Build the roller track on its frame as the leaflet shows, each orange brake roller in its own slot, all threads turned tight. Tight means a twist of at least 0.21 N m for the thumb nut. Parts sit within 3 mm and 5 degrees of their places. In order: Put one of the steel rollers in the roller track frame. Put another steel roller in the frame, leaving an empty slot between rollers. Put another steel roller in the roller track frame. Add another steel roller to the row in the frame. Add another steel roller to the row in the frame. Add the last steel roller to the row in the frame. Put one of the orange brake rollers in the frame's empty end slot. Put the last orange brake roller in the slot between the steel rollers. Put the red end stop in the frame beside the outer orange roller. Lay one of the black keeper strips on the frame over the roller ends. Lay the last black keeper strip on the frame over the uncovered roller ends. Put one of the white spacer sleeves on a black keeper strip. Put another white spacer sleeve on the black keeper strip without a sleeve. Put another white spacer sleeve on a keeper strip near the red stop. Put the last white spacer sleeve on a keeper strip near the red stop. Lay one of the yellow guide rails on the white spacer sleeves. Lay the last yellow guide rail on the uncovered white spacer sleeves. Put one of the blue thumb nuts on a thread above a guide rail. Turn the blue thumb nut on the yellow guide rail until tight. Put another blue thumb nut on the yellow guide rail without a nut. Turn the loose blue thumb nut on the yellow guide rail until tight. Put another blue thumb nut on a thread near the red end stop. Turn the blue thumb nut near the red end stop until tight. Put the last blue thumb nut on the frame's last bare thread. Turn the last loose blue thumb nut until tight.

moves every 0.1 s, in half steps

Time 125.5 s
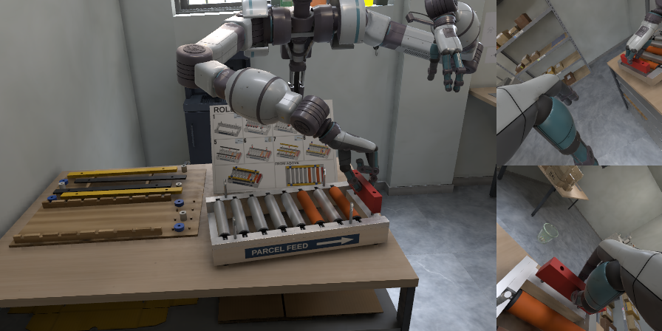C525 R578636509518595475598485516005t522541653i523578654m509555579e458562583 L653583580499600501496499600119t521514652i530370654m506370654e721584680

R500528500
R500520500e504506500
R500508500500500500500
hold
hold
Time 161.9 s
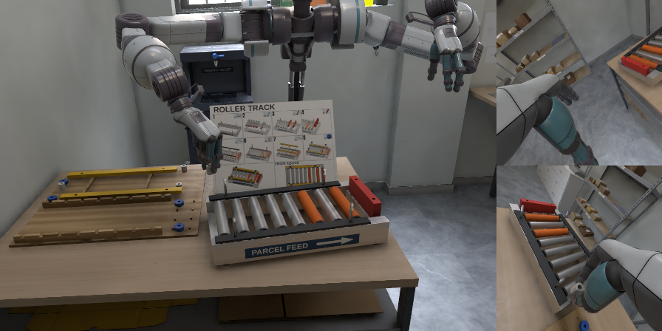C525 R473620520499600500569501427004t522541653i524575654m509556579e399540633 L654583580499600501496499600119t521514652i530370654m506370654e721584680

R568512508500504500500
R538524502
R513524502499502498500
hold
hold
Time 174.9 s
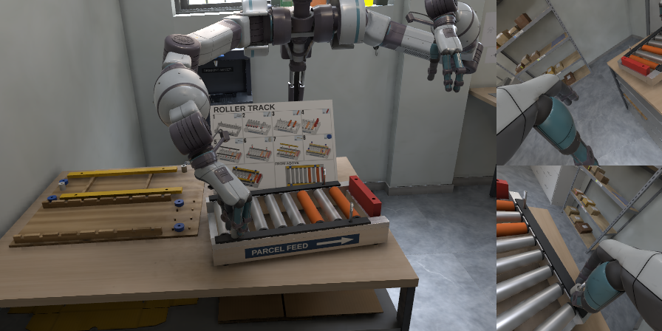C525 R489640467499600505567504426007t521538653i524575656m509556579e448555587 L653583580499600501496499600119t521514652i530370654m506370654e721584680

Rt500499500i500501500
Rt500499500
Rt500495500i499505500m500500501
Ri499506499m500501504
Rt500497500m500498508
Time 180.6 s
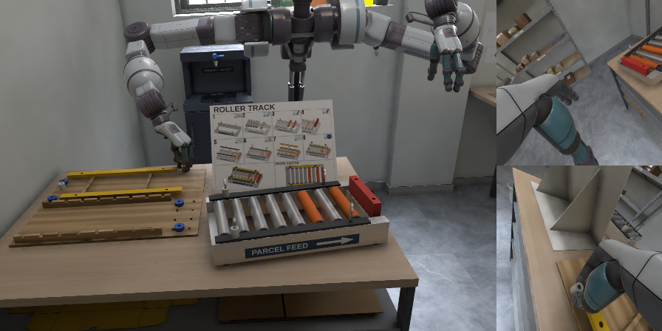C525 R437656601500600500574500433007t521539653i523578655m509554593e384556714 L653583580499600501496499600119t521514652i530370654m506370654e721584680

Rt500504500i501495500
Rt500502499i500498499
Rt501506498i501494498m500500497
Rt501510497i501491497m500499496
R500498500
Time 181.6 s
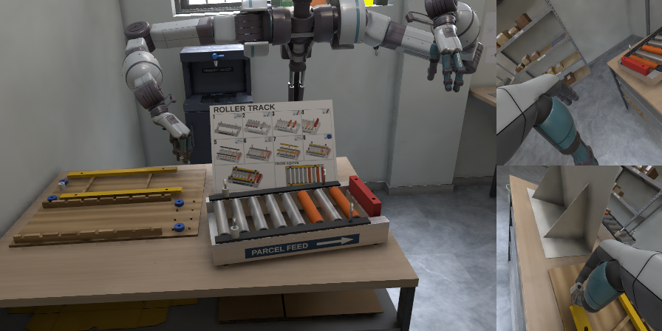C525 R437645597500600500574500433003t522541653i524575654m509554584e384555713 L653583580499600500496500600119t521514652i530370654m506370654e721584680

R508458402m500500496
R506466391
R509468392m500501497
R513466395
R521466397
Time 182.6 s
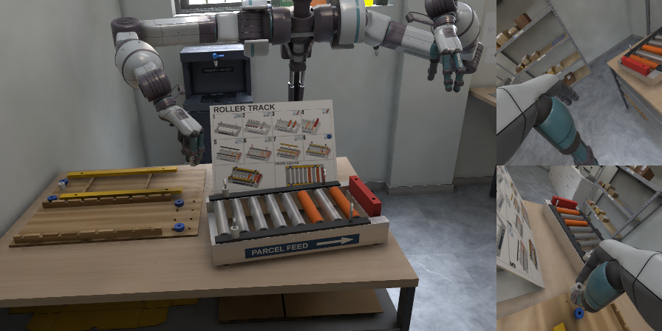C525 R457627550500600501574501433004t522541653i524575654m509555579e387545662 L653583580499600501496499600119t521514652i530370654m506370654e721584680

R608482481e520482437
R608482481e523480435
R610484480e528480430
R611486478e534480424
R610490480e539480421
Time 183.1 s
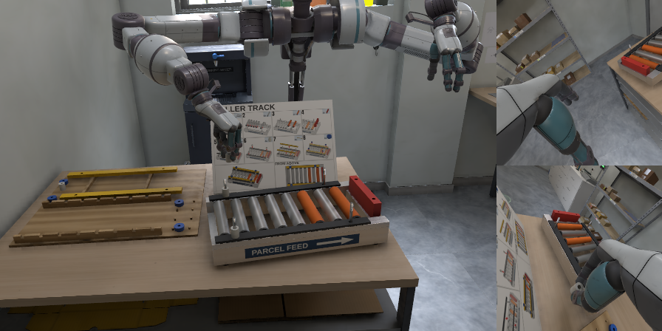C525 R486623545499600500574501433004t522541653i524575654m509555579e394539643 L653583580499600501496499600119t521514652i530370654m506370654e721584680

R610490480e543478421
R610492480e548478421
R610494480e554480420
R610496480
R610498480
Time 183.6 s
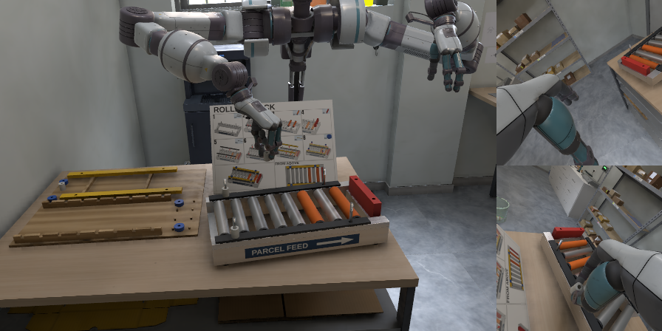C525 R515621539499600501574501433004t522541653i524575654m509555579e408534621 L653583580500600501496499600119t521514652i530370654m506370654e721584680

R610496480e569490423
R612494479e573486425
R610494480e577492428
R608498481e577498432
R600498482e576494442
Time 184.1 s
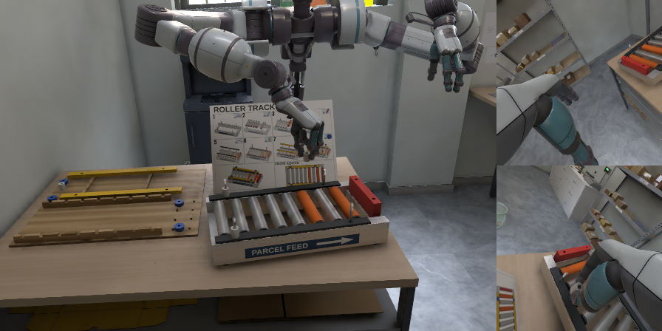C525 R544620534499600501574501433004t522541653i524575654m509555579e428532601 L653583580499600501496499600119t521514652i530370654m506370654e721584680

R568512487e556502460
R536524494
R511526499
hold
hold
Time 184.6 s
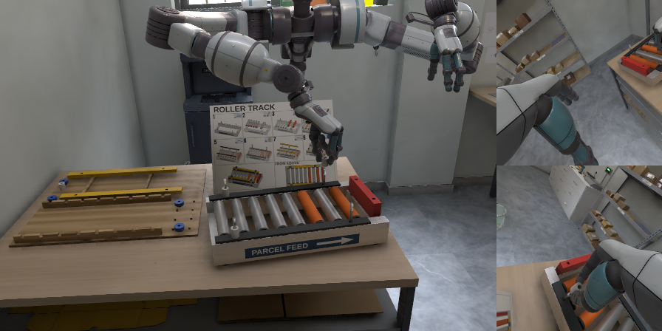C525 R554624532500600500574500432004t522541653i524575654m509555579e436533595 L653583580499600501496499600119t521514652i530370654m506370654e721584680

hold
R501508502497500499500
R499516503496500497500
R498520501
R497516499
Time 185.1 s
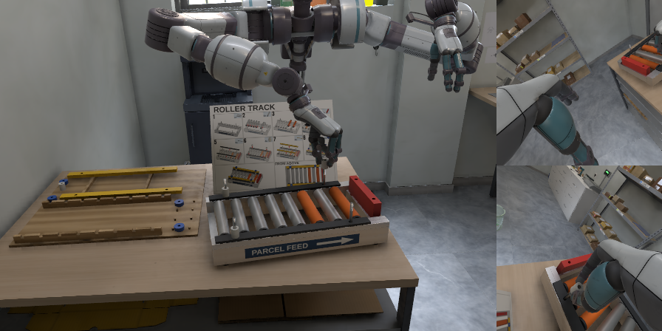C525 R555626532501600498574498433004t522541653i524575654m509555579e435536595 L653583580499600501496499600119t521514652i530370654m506370654e721584680

R498510501
hold
R500500500
hold
R500504500
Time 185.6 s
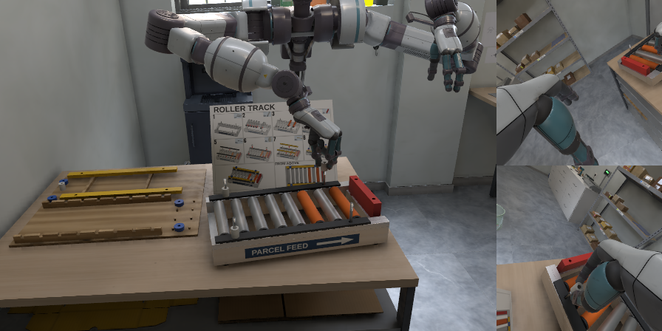C525 R554628532501600498574498433004t522541653i524575654m509555579e435536595 L653583580499600501496499600119t521514652i530370654m506370654e721584680

R500518500
R500532500
R500542500
R500544500e508520493
R500538500
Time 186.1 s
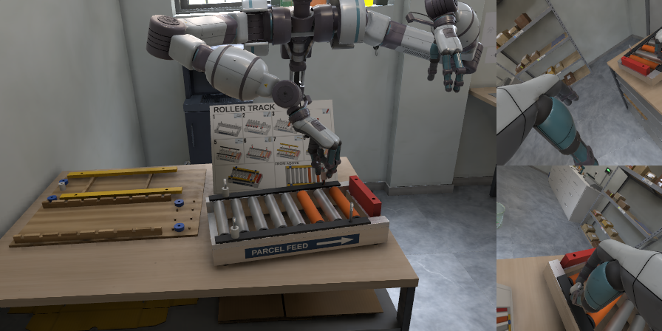C525 R554636532501600499574498433004t522541653i524575654m509555579e436541594 L653583580499600501496499600119t521514652i530370654m506370654e721584680

R500528500
R501514502
R500504500
R500500500
hold
Rt500507498i501493498m500501499
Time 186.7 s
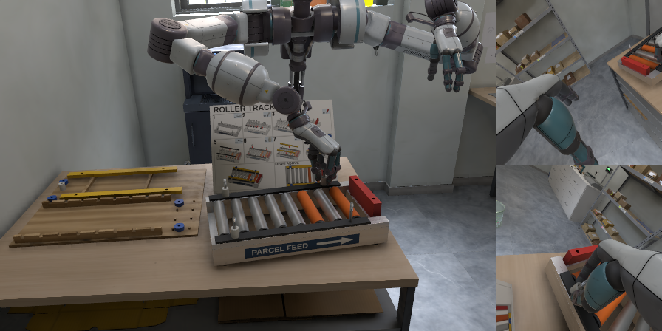C525 R554639532501600499574498433005t522541653i524576655m509556579e437543594 L653583580499600501496499600119t521514652i530370654m506370654e721584680

Rt500502499i500498499m500500499
Rt500499500i500501500m500499500
Rm500499501
Rt500499500
Rt500499500i500501500
Rt500497500i499503500
Ri499503500
Rt500497500m500500502
Ri500501500m500499506
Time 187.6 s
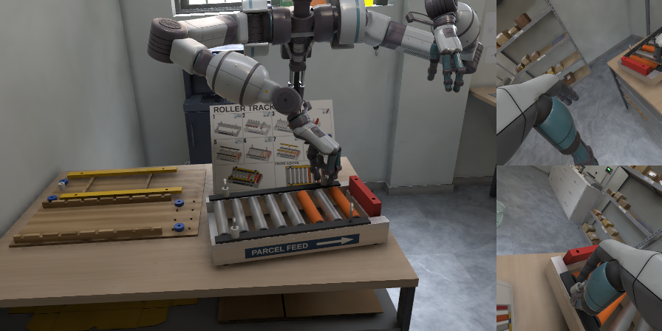C525 R554639532501600499574498433011t521536653i523580655m509555581e437543594 L653583580499600501496499600119t521514652i530370654m506370654e721584680

R500498500i500501500m500500504
R500482500t500499500m500500509
R500462500
R494434501500502500500m500500506e490460510
R482422505501506502500t500498500i499502500e480452518
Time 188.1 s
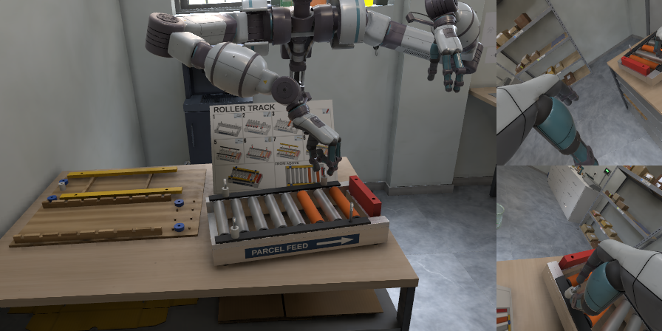C525 R553629532501600498573498432012t521535653i523581655m509554591e435539595 L653583580499600501496499600119t521514652i530370654m506370654e721584680

R448438510501516502500m500500502e455466534
R412472519501526502500i500502500e430490552
R391494521502532499500e421504564
R387494519500532500500t500499500e422504570
R389500522501532502500e430510568
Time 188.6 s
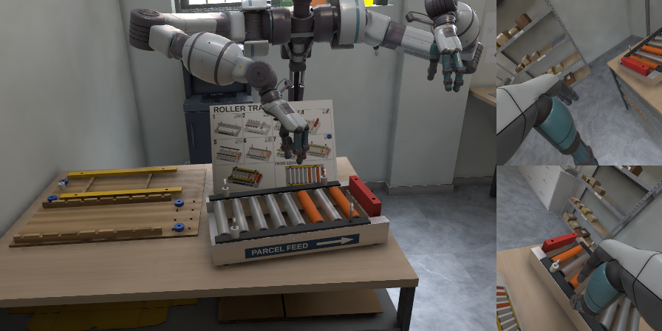C525 R529623537500600498554498416015t521533653i523583655m509554593e418535609 L653583580499600500496500600119t521514652i530370654m506370654e721585680

R392502523503534501500e432512572
R392502520503534501500e436512574
R392500519501534502500e439510577
R391508521501534502500e448512572
R390508520501532502500e448514576
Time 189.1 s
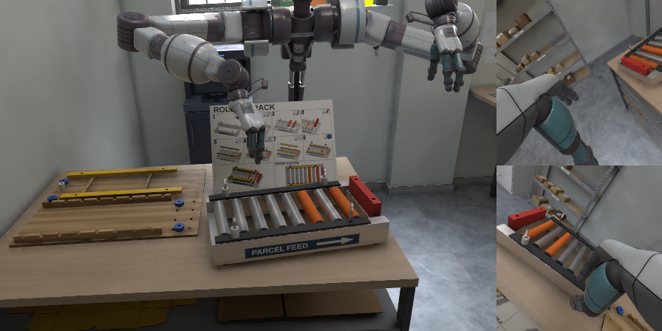C525 R500624543500600499525499403015t521533653i523583655m509554593e402539629 L653583580499600500496499600119t521514652i530370654m506370654e721585680

R391508521501532502500e455516575
R390506520501534502500e459512575
R391512521501534502500e462516576
R392512520501534502500e467516573
R392514520501532502500e472516570
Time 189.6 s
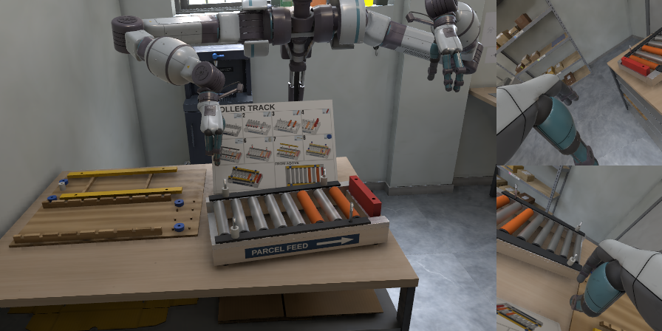C525 R471626548500600499495499400015t521533653i523583655m509554593e391543650 L653583580499600500496500600119t521514652i530370654m506370654e721585680

R392514520501532502500e476516568
R391514521501534502500e478510567
R390512520501534502500
R392512519500534500500
R392512520500534500500
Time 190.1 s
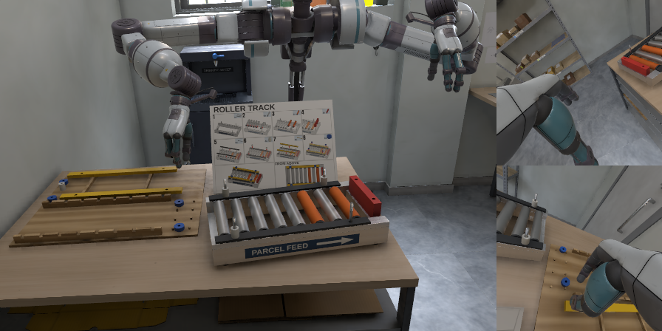C525 R442629554500600499464500407015t521533653i523583655m509554593e385547668 L653583580499600500496500600119t521514652i530370654m506370654e721585680

R392512520501532502500
R391512521501532502500
R391512521501534502500
R392510520501534502500
R392512520501534502500
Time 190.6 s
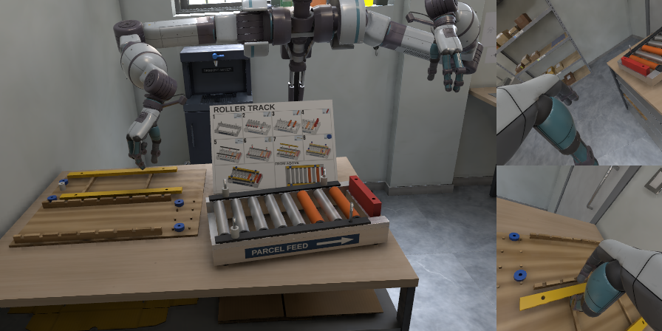C525 R414632559500600500438500422015t521533653i523583655m509554593e383550682 L653583580499600500496500600119t521514652i530370654m506370654e721585680

R392512520499534503500
R391512521499534503500
R392512520500532500500
R392512520500532500500
R392512520501534502500e502506512
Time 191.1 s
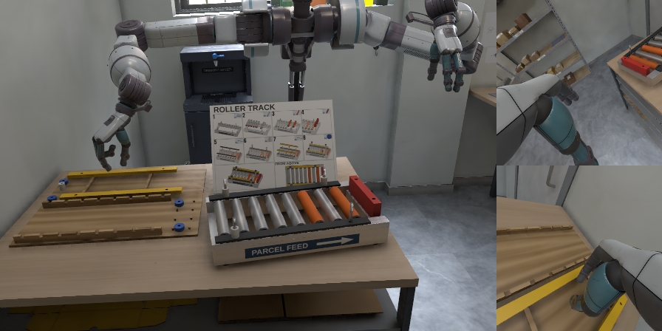C525 R385636565500600500417500444015t521533653i523583655m509554593e382550689 L653583580499600500496500600119t521514652i530370654m506370654e721585680

R392512520501534502500e502506508
R392510519501534502500e503506505
R390510520499534503500
R391514521501532502500
R393512522501532502500
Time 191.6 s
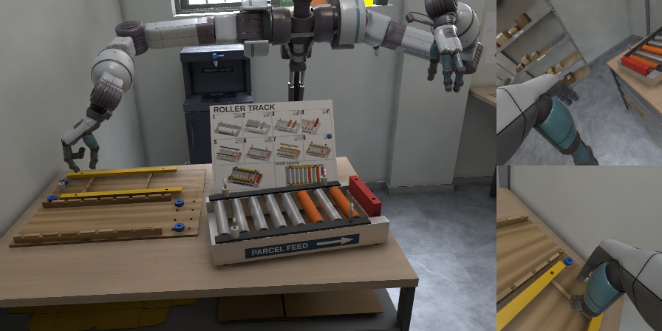C525 R355639571501600500404501472015t521533653i523583655m509554593e382551690 L653583580499600500496499600119t521514652i530370654m506370654e721585680

R394510519499534503500
R397516520499532503500
R407522517501528502500
R440532510501518502500
R474538503499508503500
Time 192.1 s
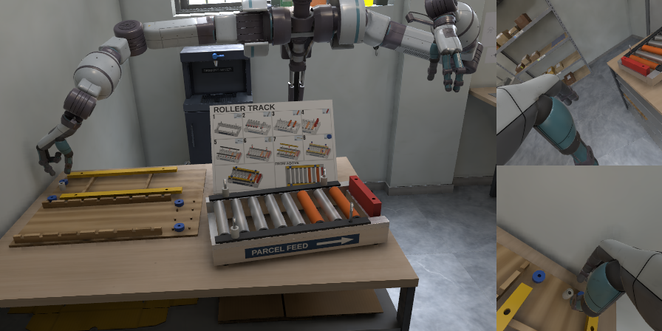C525 R333645575501600500400501495016t521533653i523583655m509554593e383550683 L653583580499600500496499600119t521514652i530370654m506370654e721584680

R496526500
hold
R502500499
R502502499500500500500
hold
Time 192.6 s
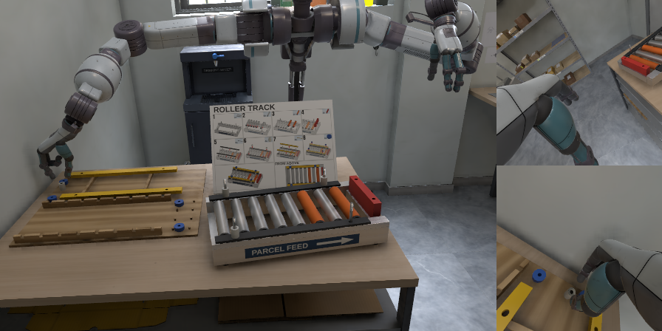C525 R333647575500600500400500496016t521533653i523583655m509554593e383551682 L653583580499600501496499600119t521514652i530370654m506370654e721584680

R500502500
R499514498
R501526497500502500500
R501532497
R499528498
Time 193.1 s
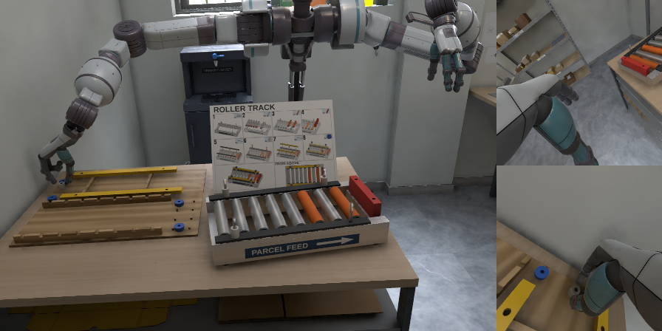C525 R333653574500600500400500496016t521533653i523583655m509554593e383551679 L653583580499600501496499600119t521514652i530370654m506370654e721584680

R498526501
R501520502
R502512499
hold
hold
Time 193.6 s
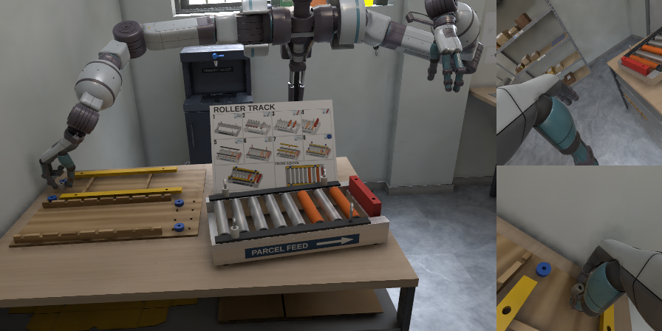C525 R333656574500600500400500496016t521533653i523583655m509554593e384551677 L653583580499600501496499600119t521514652i530370654m506370654e721584680

Rt500501500i500498500
Rt500504500i500495500
hold
Rt500504500i500495500
Rt500503500i500495500
Rt500503500i501495500
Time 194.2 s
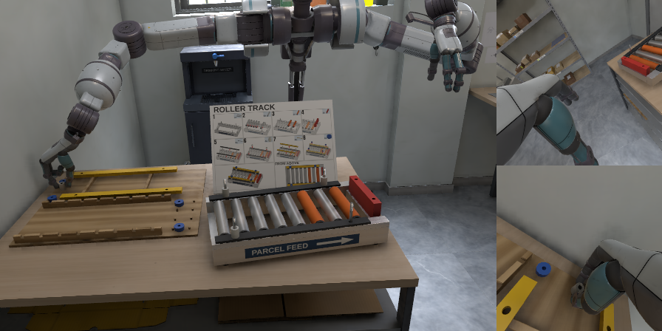C525 R333656574500600500400500496007t521538653i523577655m509554593e384551677 L653583580499600501496499600119t521514652i530370654m506370654e721584680

Rt500503500i501495500
Rt500499500i500499500
Rt500503499i500496498m500500499
Rt501507498i501492497m500500496
R500498500t501510497i501490497
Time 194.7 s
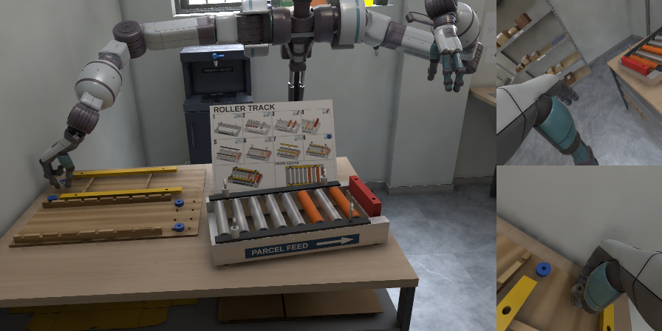C525 R333656574500600500400500496005t521538653i524573654m509554591e384551677 L653583580499600501496499600119t521514652i530370654m506370654e721584680

R500480500m500500496
R504462498m500500496
R521444493500496500500t501509498m500500496
R543438483500492500500m500500496
R573450471500488500500m500500496
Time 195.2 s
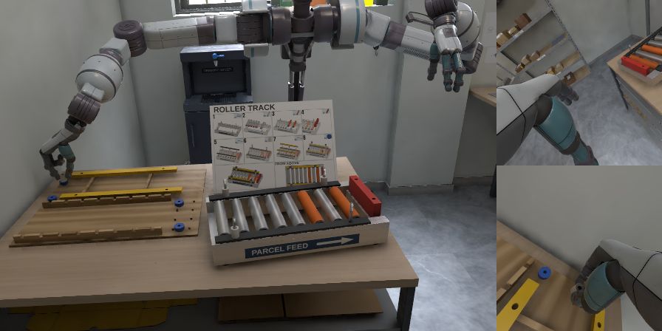C525 R338646573500600499400500494004t522539652i524573655m509554585e383550682 L653583580499600501496499600119t521514652i530370654m506370654e721584680

R595470461502484499500
R604480456502482499500m500500496
R603480455502482499500
R604480456502482499500
R604480456500484500500m500502499
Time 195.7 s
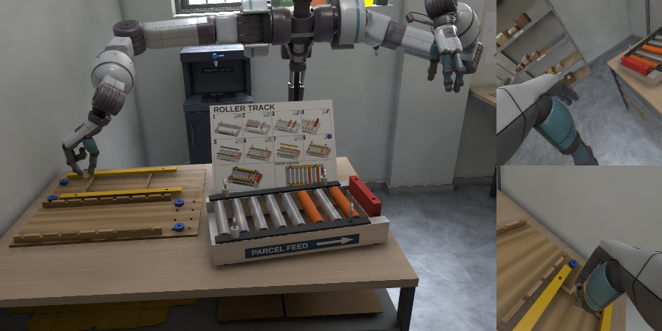C525 R364639562499600500402499478004t522539653i524573655m509554580e383550678 L653583580499600501496499600119t521514652i530370654m506370654e721584680

R602480457500484500500e503490464
R604478456502482499500e506486460
R604476456501482497500e508486457
R605482458501482497500
R602480457500484500500
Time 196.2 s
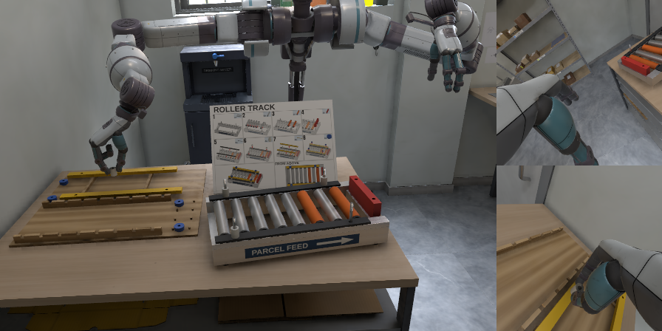C525 R392633550499600500407499463005t522540653i524574655m509556579e385547668 L653583580499600501496499600119t521514652i530370654m506370654e721584680

R602480457500484500500
R604478456502482499500e517484443
R605478458501482497500e518480442
R604476456499482498500
R605480458500482500500
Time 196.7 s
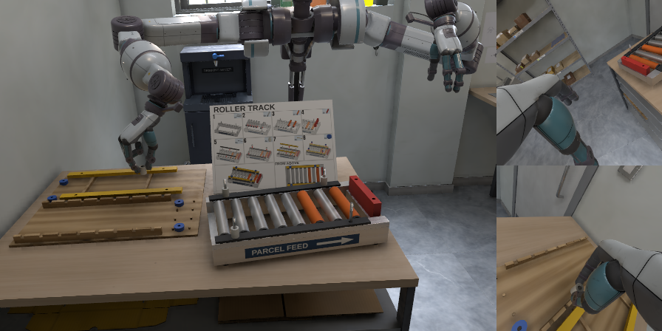C525 R419628539500600500414500449005t522540653i524574655m509556579e390543652 L653583580499600501496499600119t521514652i530370654m506370654e721585680

R604478456500484500500
R602482457502484499500e533482432
R604484456502482499500e537482430
R606484456499482498500e541478429
R605492458500482500500
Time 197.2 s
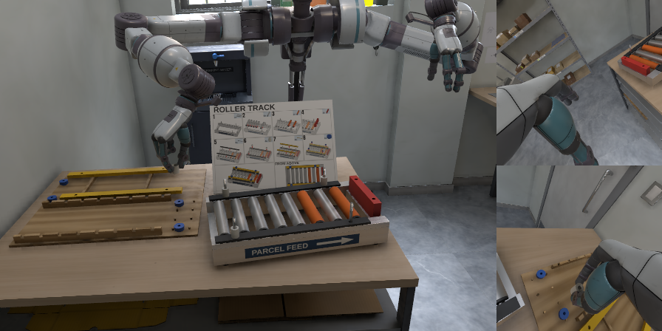C525 R447623528499600501423500436005t522540653i524574655m509556579e399539633 L653583580499600501496499600119t521514652i530370654m506370654e721584680

R604488456499484498500
R605496458499484498500
R604498456500482500500e552490433
R606498456500482500500e558486431
R606496456499484498500e560490435
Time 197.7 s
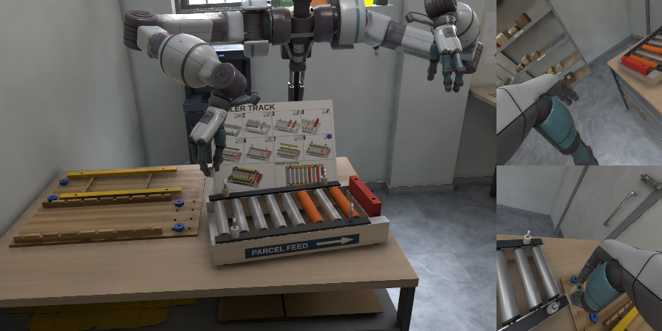C525 R475622516499600501434500425005t522540653i524574655m509556579e413536615 L653583580499600501496499600119t521514652i530370654m506370654e721584680

R607496457499482498500e560494439
R605498458500482500500e565498439
R607500457500482500500e569502439
R606498456497484499500e571502443
R604498456497484499500e573502446
